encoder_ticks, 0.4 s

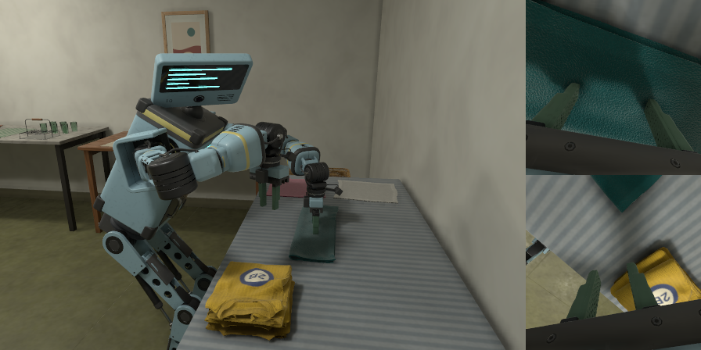R joints 131 60 -86 115 101 -100 -5, 452 -294 984, 0 0 -100, 87 -49 0, 35. L joints 118 -1 -104 59 -85 76 -118, 586 -22 800, 1 0 -100, 6 -100 0, 84. Torso joints 364. Base. Camera 609 -1327 1388, -16 94 -29, 99 16 -1
3540,2734,1070,3355,3195,909,1991,35,3391,2039,860,2714,1084,2918,710,84,364,0,0,2048

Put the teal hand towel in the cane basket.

3540,2734,1070,3354,3195,909,1991,35,3389,2039,859,2712,1083,2915,709,80,364,0,0,2048
